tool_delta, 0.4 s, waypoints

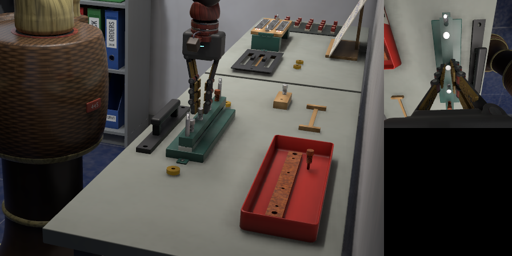R 44 480 1385, 1 100 0, -96 1 28, 13. Base. Camera 574, 2 36 93, 100 -5 0

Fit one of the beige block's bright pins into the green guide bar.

R500500501500500500518 B500500500
